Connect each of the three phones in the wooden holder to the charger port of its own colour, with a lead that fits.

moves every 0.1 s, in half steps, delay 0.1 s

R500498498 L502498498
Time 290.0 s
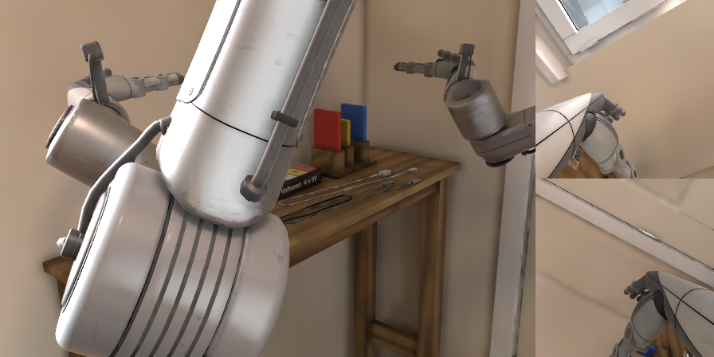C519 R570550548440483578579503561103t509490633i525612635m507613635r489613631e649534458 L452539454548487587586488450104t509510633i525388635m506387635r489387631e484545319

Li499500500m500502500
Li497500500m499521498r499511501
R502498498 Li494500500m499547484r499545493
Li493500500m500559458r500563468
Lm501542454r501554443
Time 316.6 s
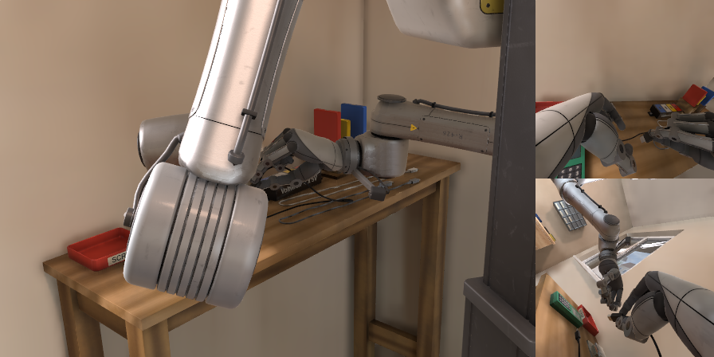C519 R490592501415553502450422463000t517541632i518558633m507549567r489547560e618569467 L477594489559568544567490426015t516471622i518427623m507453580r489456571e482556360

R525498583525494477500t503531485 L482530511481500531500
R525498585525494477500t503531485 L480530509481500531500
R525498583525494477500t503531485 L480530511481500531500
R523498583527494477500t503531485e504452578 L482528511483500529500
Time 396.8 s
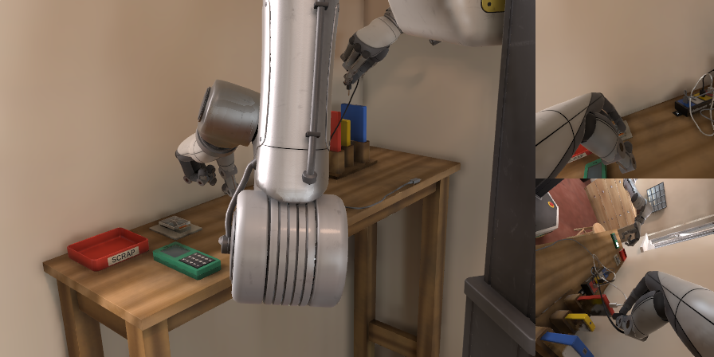C519 R539567596453580536434495425000t517542633i518561635m507549568r489546560e628513529 L473592494515591538572516433010t517468622i518430624m507453580r489457571e500566371

R494542502t504533483
R500524496t504533483
Rt504533483
Rt504533483
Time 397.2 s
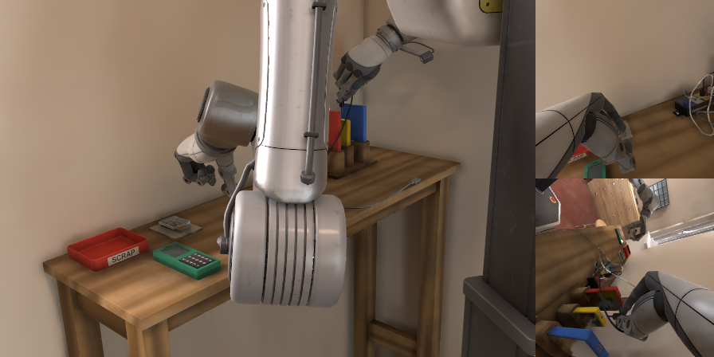C519 R537576598453581537434496425000t517542633i518561635m507549568r489546560e618515528 L473592493515591538572516433010t517468622i518430624m507453580r489457571e500566371

Rt504533483
Rt504533483
Rt504533483
Rt504533483
R500496496t504533483 L500498498
Rt504533483
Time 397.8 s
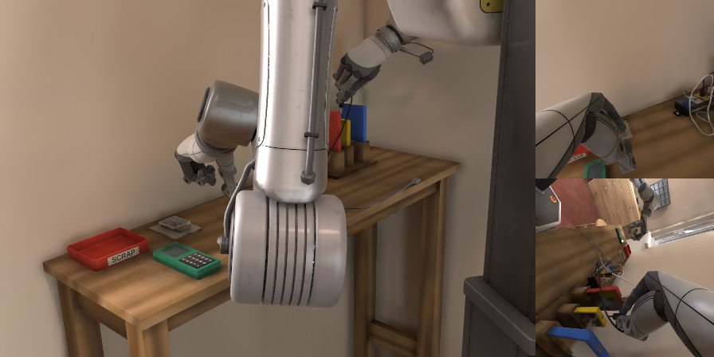C519 R537576598454581537434496425000t517542633i518561635m507549568r489546560e618515528 L473592493515591538572516433010t517468622i518430624m507453580r489457571e500566371

Rt504533483
Rt504533483
Rt504533483
R502500498t504533483
R500502498502500498500t504533483
R500504498502498496500t504533483
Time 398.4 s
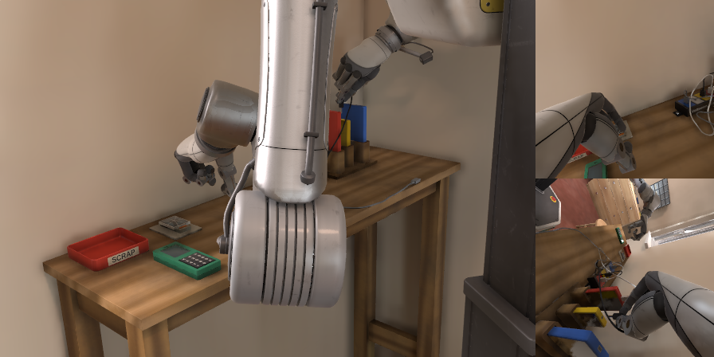C519 R537576598454581537434496425000t517542633i518561635m507549568r489546560e618515528 L473592493515591538572516433010t517468622i518430624m507453580r489457571e499565371

R500504498502498498500t504533483
R500506498t504533483
R502508498t504533483
R502506496t504533483
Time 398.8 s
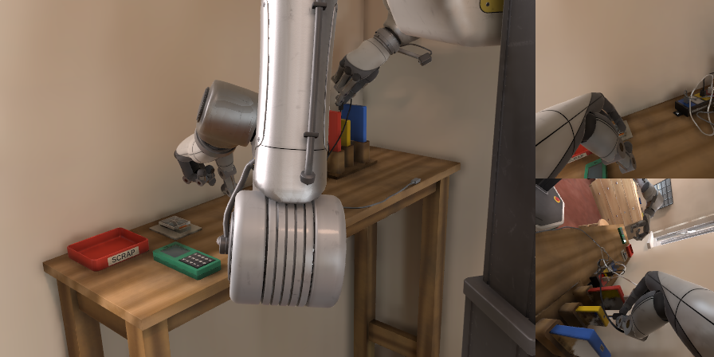C519 R536578598454581538435498424000t517542633i518561635m507549568r489546560e616515528 L473592493515591538572516433010t517468622i518430624m507453580r489457571e500565371

R502506496t504533483
R502508496t504533483
R500508496t504533483
R500506496t504533483
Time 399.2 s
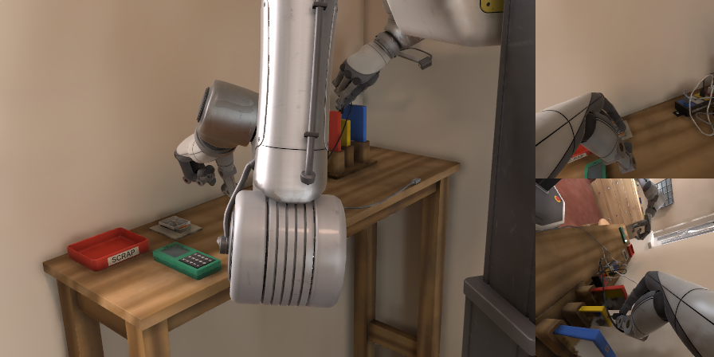C519 R536580598454581538435498424000t517542633i518561635m507549568r489546560e615515528 L473592493515591538572516433010t517468622i518430624m507453580r489457571e500565371

Rt504533483 L500500498
R502502498500500498500t504533483
R502502498t504533483
Rt504533483
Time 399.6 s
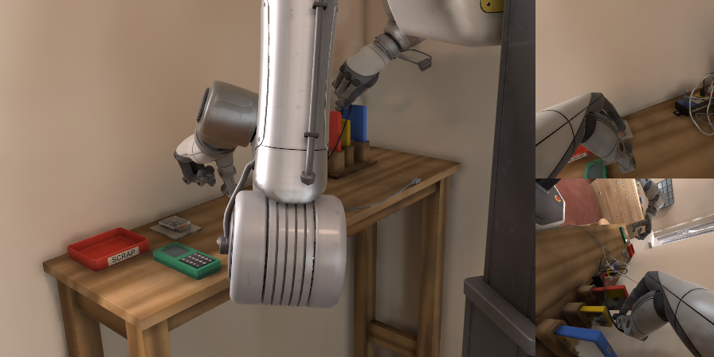C519 R536581598455581538435499424000t517543633i518561635m507549568r489546560e614515528 L473592493515591538572516433010t517468622i518430624m507453580r489457571e499565371

Rt504533483
R502506498t504533483
R502512498t504533483
R502516498t504533483
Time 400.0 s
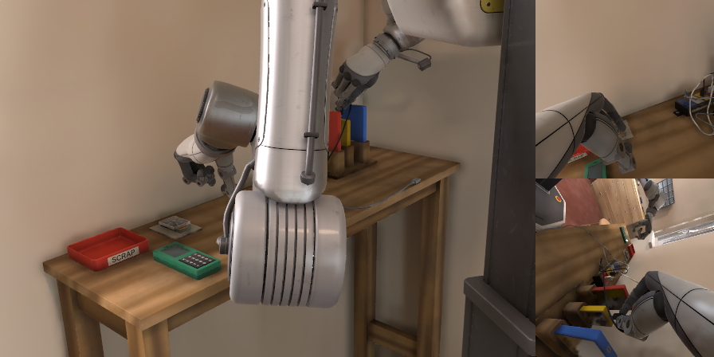C519 R536581598455581538435499424000t517543633i518561635m507549568r489546560e613515528 L473592493515591538572516433010t517468622i518430624m507453580r489457571e499565371

R502516498t504533483
R502518498t504533483
R504520498t504533483
R504522498t504533483
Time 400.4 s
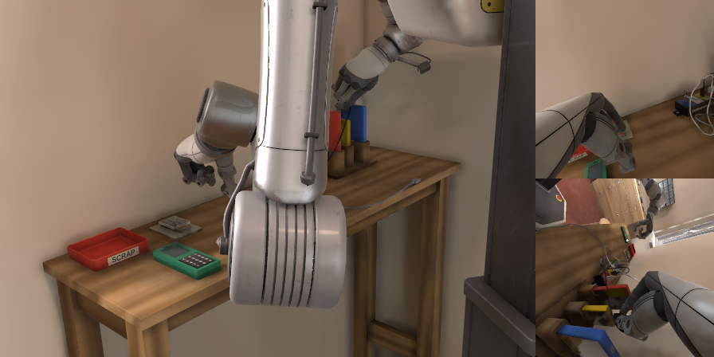C519 R536582599455581538435499424000t517543633i517561635m507549568r489546560e610514528 L473592493515591538572516433010t517468622i518430624m507453580r489457571e499565371

R502520500t504533483
R502514498t504533483
R502520496t504533483
Rt504533483
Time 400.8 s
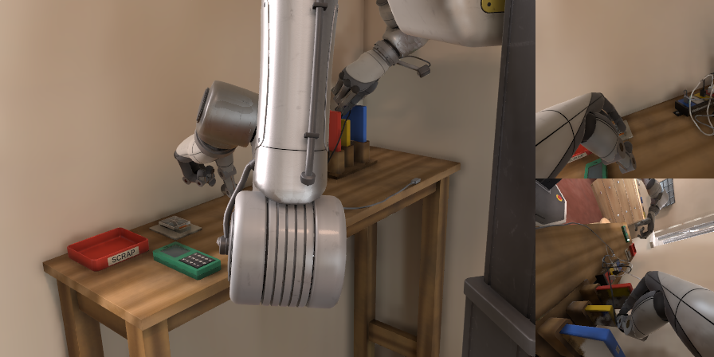C519 R536585599455581538435499424000t517543633i517561635m507549568r489546560e608514527 L473592493515591538572516433010t517468622i518430624m507453580r489457571e499566372

Rt504533483
Rt504533483
R504512496t504533483
Rt504533483
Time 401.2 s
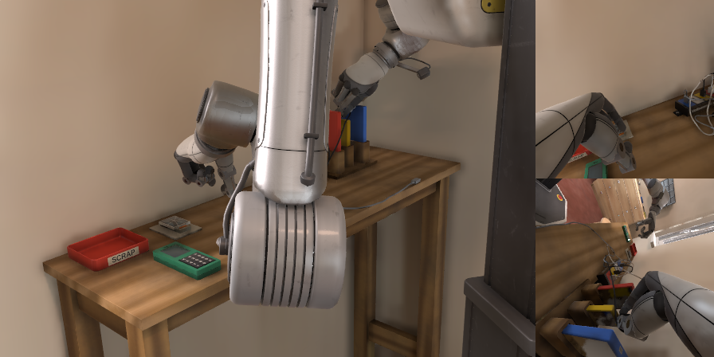C519 R536586599455581538435499424000t517543633i517561635m507549568r489546560e605513527 L473592493515591538572516433010t517468622i518430624m507453580r489457571e499566372

Rt504533483
R504506496t503528487i506470485m500500502r500500501
R504500494t501512495i503485494r500498505
R504498494t499496501i500501500m500499507r500499506
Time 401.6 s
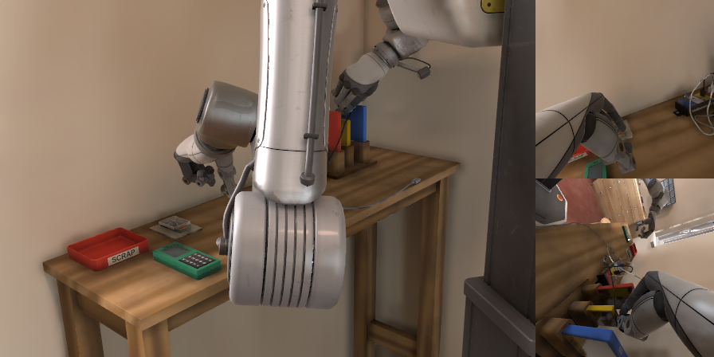C519 R536586599455581538435499424000t517542633i517561635m507548568r489546561e606514527 L473592493515591538572516433010t517468622i518430624m507453580r489457571e499566372

Rt499493502i499505501m500499510r500497508
R504490494t499492502i499506501m500499509r500499506
R504476492t499493501r500499505
R504468492i499502500m500500502
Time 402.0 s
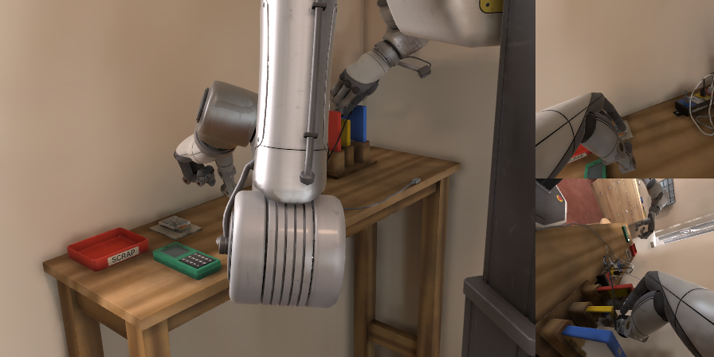C519 R536584598455581538435499424005t516536634i517566636m507547579r489543570e610516527 L473592493515591538572516433010t517468622i518430624m507453580r489457571e499566371

R502470494i500499500m500500501
R502480498t500501500
R500490498
Rt500502500
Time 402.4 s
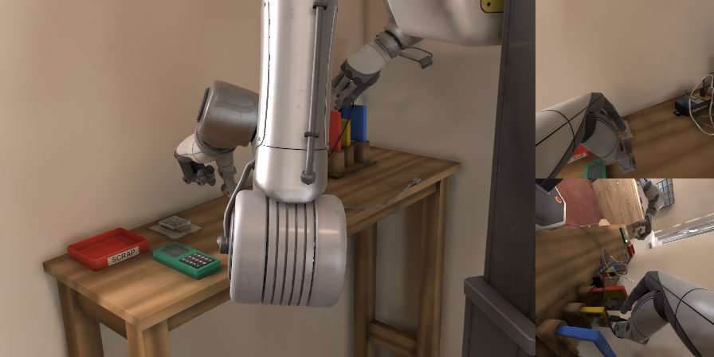C519 R537580598455581538434499424007t516533635i517566636m507547580r489543571e616516528 L473592493515591538572516433010t517468622i518430624m507453580r489457571e499565371

Ri500498500
Rt501505500i501495500
Rt501505500i501494500
Rt501505500i501494500
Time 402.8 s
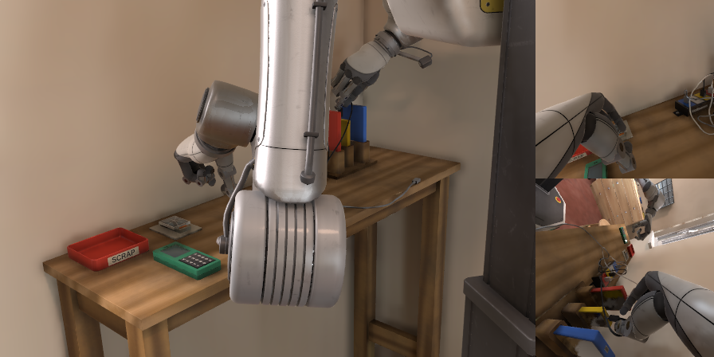C519 R537579598455581538435499424002t516537635i517563636m507547580r489543571e616516528 L473592493515591538572516433010t517468622i518430624m507453580r489457571e499565371

Rt501505500i500494500
Rt501505500i500494499
Rt501505500i500498499
Rt501508497i502491497r500500499
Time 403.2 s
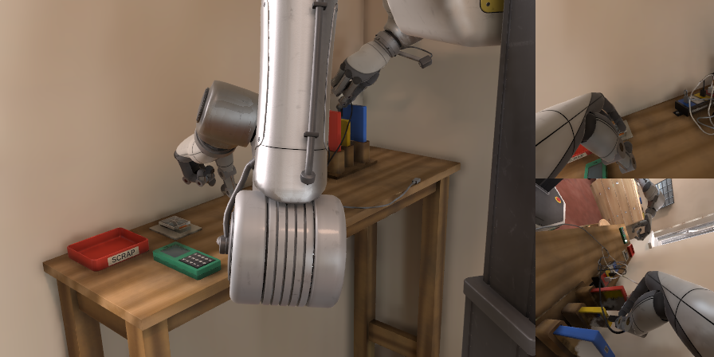C519 R537579598455581538435499424000t517541635i518557636m507547580r489543571e616516528 L473592493515591538572516433010t517468622i518430624m507453580r489457571e500565371

Rt501508497i502490497m500500498r500500498
Rt501507497
Rt500505498m500500497r500500498
Rt500506498
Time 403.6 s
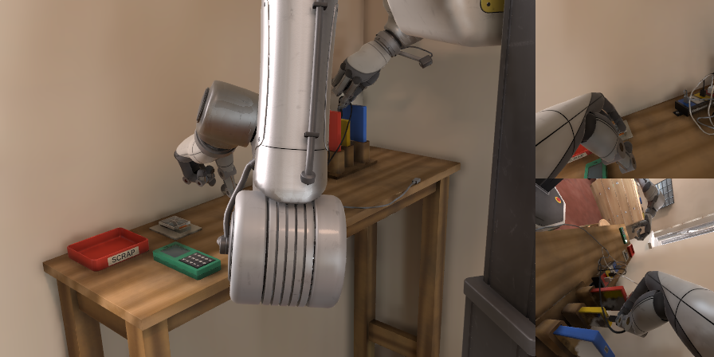C519 R537579598455581538435499424000t517543634i519554635m507547577r489543569e616516528 L473592493515591538572516433010t517468622i518430624m507453580r489457571e499565371

Rt501506498
Rt501508497i501492497r500501499
Rt501510497i501490497m500500499
Rt501511497i501489496r500501499
R500504498t501512496i502488495m500500499r500500499
R498508498t501511497i501493497m500500499
R498514500t501515495i502487495r500500499
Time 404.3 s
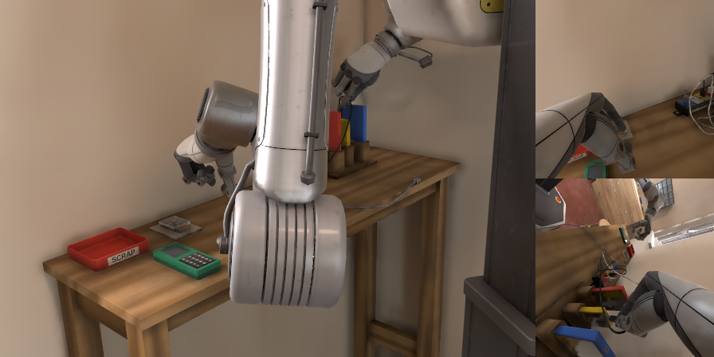C519 R537580598455581538435499424000t517542634i518553635m507547576r489544568e616516528 L473592493515591538572516433010t517468622i518430624m507453580r489457571e499565371

R498520502t502514496i502490496m500500499
R498526502t501509497i501492497
R496530502t501509497
R494522502t501512497i501492497m500500501r500500501
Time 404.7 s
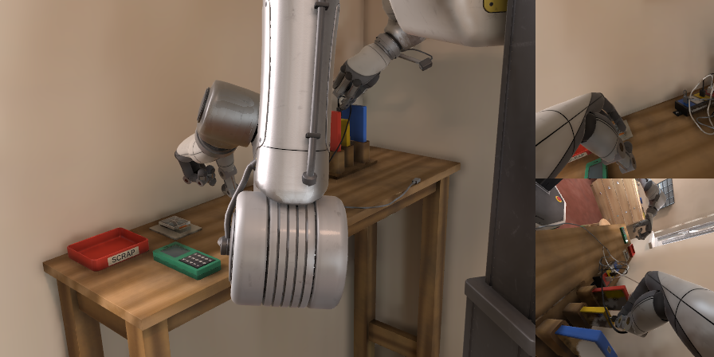C519 R537582598455581538435499424000t517541635i518552635m507547575r489544567e612515527 L473592493515591538572516433010t517468622i518430624m507453580r489457571e499566372

R496518502t502514496i502492497 L500498498
R496524502t502516496i502491497
R496524504t502517495i502489496r500500499
R496518504t502518494i501488495m500500499
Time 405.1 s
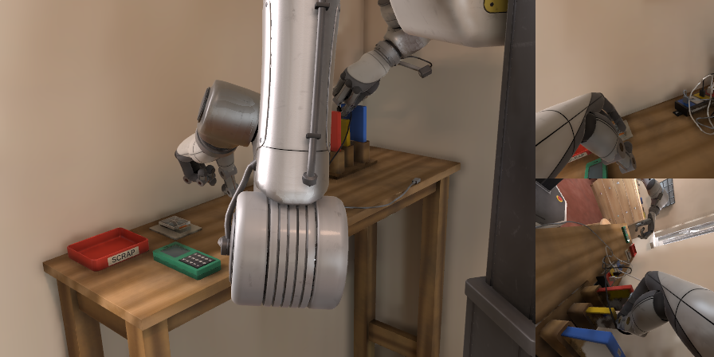C519 R537585598455581537435498424000t517540635i520552634m507547576r489544567e607515527 L473592493515591538572516433010t517468622i518430624m507453580r489457571e499566372

R494520502t502519494i501486494
Rt502520493i502485493
Rt503522492i502484493m500500499
Rt503524492i499485493r500500499
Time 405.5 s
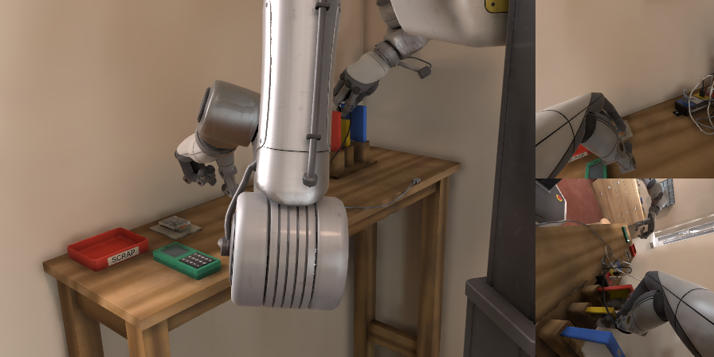C519 R536585598454581537435498424000t517540636i523550634m507547575r489544566e604513527 L473592493515591539572517433010t517468622i518430624m507453580r489457571e499566372

Rt503525491i501484492m500500499
R496518504t503526490i502482491
R500508502502502500500t503521493i502487494
R508494496t501507497i500500499m500500503r500499503
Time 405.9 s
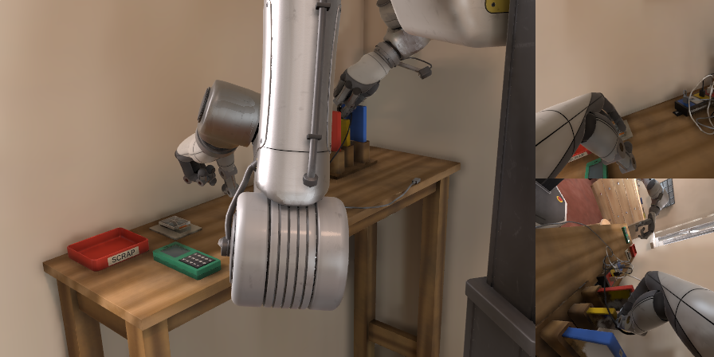C519 R537585598455581537435498424000t517541636i519551634m507547574r489544566e604513527 L473592493515591539572517433010t517468622i518430624m507453580r489457571e499566372

R508486494502502500500t499495499i498513501m500500506r500499505
R504480494t498491499i498515500m500500506r500499505
R500474492502500500500t498488500i498515500
R500474492t499493500i499510500
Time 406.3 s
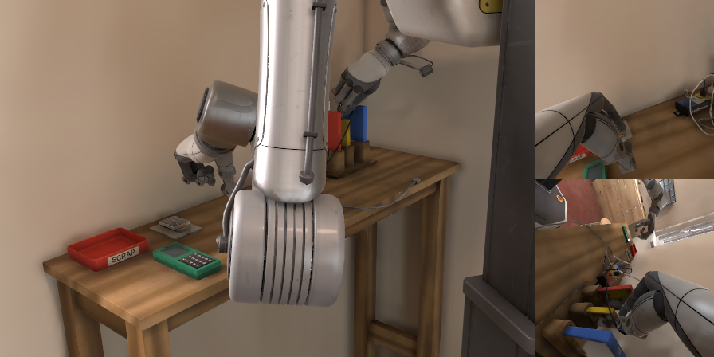C519 R537584598455581538434499425000t517539634i517562635m507547579r489543570e616518527 L473592494515591538572516433010t517468622i518430624m507453580r489457571e499566371

R500476498t500498500i500503500
R498480504i500499500
R496484504
R496488502
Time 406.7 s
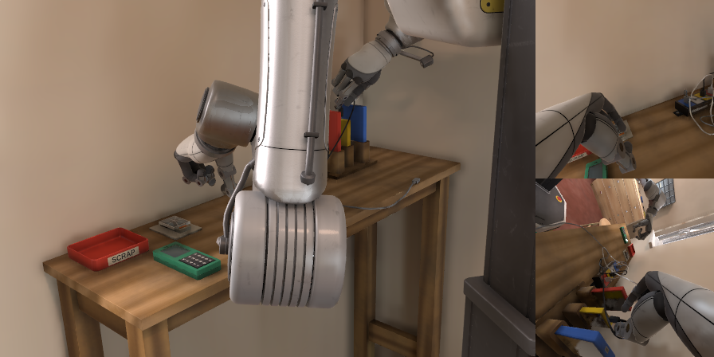C519 R537579598456581539434500425009t516533634i517570635m507547580r489543571e618517527 L473592493515591538572516433010t517468622i518430624m507453580r489457571e499565371

R498492500
hold
hold
R500500498i500501500
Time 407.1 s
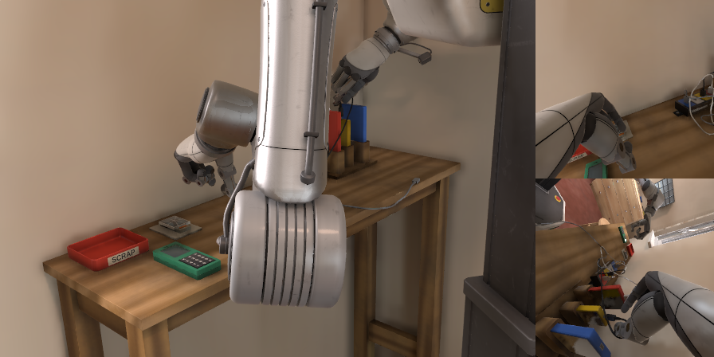C519 R536578599456581538434500425009t516533634i516569635m507547580r489543571e617516528 L473592493515591538572516433010t517468622i518430624m507453580r489457571e500565371

R500504498498498500500t500502500i500498500
R498506498t501509498i501492498m500500499
R498506498t500501500i500500501m499500500
Ri500500501
